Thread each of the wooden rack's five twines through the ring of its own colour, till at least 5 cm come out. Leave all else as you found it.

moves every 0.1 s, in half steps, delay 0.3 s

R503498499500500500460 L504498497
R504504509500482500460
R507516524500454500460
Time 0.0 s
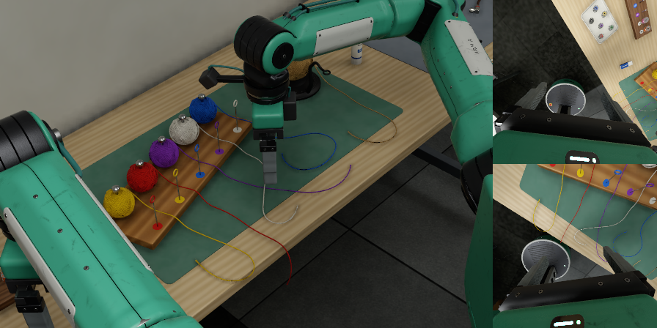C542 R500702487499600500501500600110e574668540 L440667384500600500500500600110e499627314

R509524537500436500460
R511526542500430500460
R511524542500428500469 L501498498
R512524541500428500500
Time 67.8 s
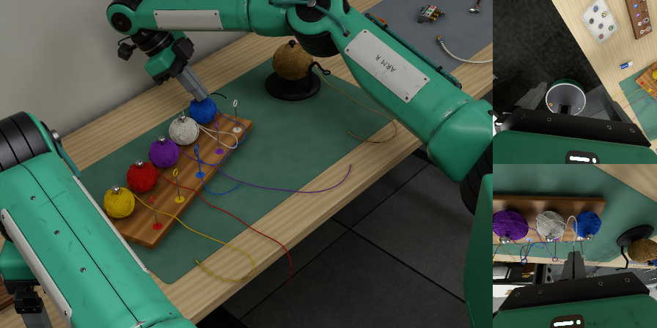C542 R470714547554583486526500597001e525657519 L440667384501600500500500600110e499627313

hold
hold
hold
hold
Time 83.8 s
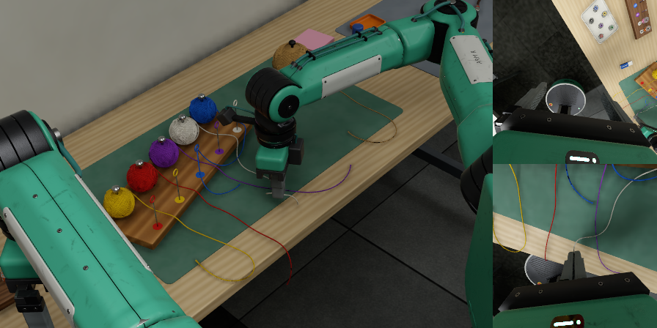C542 R503734491501600500524500597001e580678542 L440667384500600500500500600110e499627314

hold
hold
R503498499
hold
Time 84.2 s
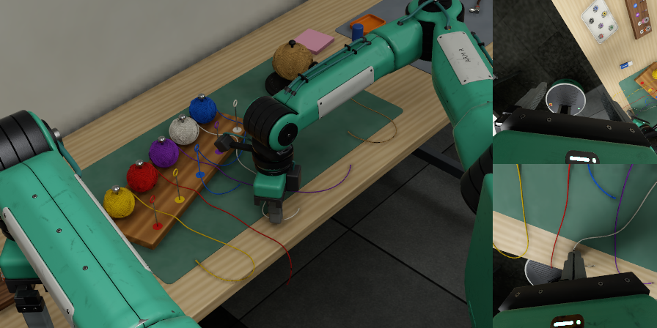C542 R502740487500600500523500597001e577677542 L440667384500600500500500600110e499627314

hold
R501498498
hold
R501498498
hold
hold
R501498498500500500516
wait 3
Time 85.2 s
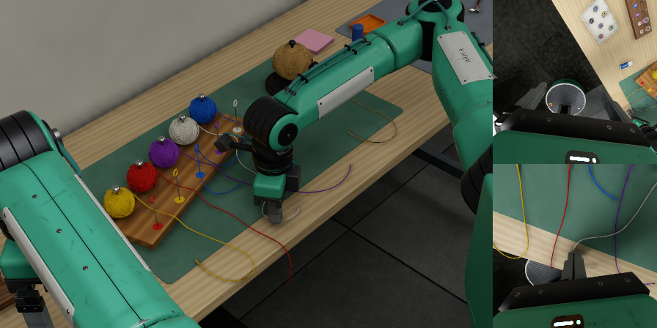C542 R502740488500600500523500597001e577677542 L440667384500600500500500600110e499627314

R505496498500490500500
R510494499500470500500
R512492500500458500500
R513490501500454500500
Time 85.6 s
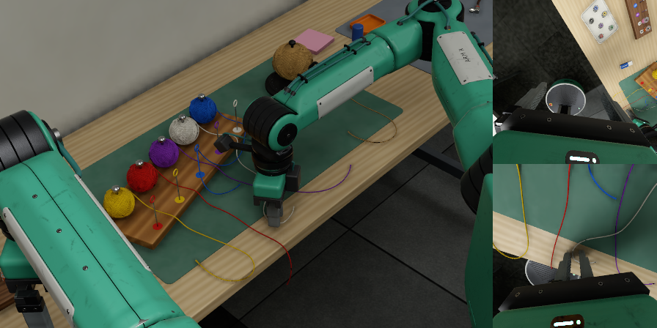C542 R502740487500600500523501597017e577677542 L440667384500600500500500600110e499627314

R512492500500462500500
hold
R502498496500496500500
R501498498
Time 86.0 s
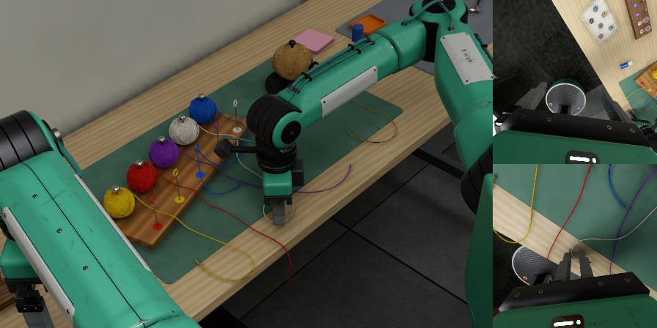C542 R504739488500600499493501600017e579678542 L440667384500600500500500600110e499627314

hold
R501498498500490500500
R503498495500474500500
R503500495500462500500
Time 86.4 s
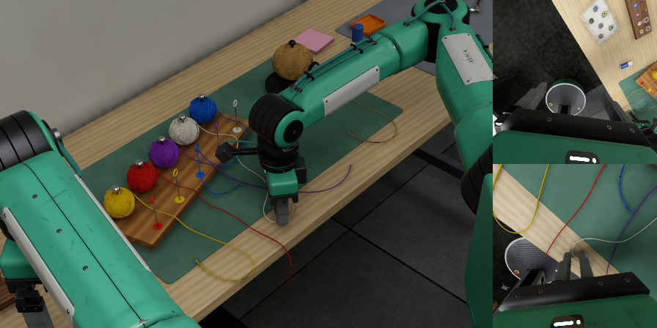C542 R504739488500600499488501599017e579678542 L440667384500600500500500600110e499627314

R503500495500458500500
R505500496500466500500
hold
hold
